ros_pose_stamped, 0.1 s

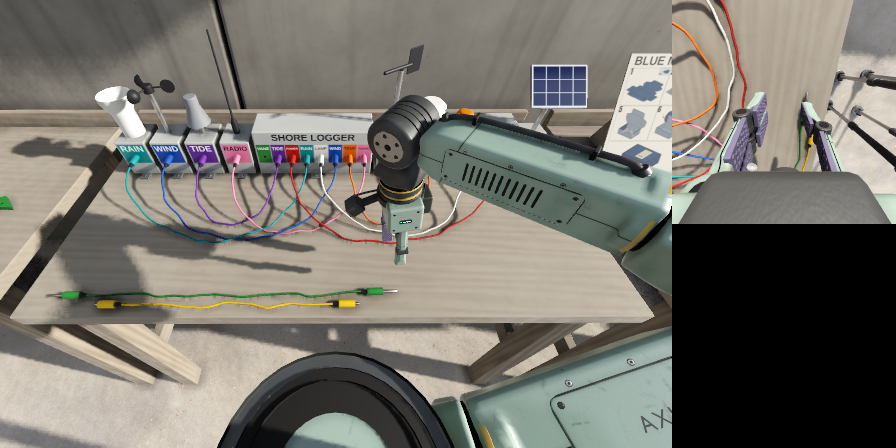R 560 -115 106, 1 -12 -99, -100 -8 0, 44. Base. Head 0 50. Camera 233 -1 563, 64 0 -77, 0 -100 0
pose: {position: {x: 0.5601, y: -0.1152, z: 0.1055}, orientation: {x: 0.733, y: -0.677, z: 0.046, w: 0.041}}
gripper: {position: 0.0437}
base: {forward: 0.0000, left: 0.0000, turn_left: 0.000}
head: {pan: -0.002, tilt: 0.880}

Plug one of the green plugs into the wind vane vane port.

pose: {position: {x: 0.5597, y: -0.1153, z: 0.1060}, orientation: {x: 0.733, y: -0.677, z: 0.047, w: 0.041}}
base: {forward: -0.0274, left: 0.0281, turn_left: -0.002}
